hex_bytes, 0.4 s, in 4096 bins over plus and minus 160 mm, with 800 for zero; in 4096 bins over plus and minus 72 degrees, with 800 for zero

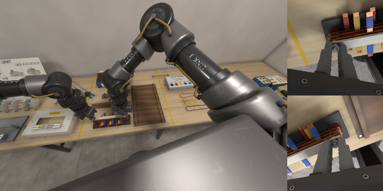R -117 551 268, 0 100 0, 100 0 -8, 12. L -315 550 243, 0 100 0, 95 0 -30, 12. Base. Camera 643, 0 80 60, 100 0 0

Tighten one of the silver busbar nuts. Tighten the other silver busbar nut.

7FB8028058007FEBC8FFF7FD8047FD7FB800BC7FFF800800800
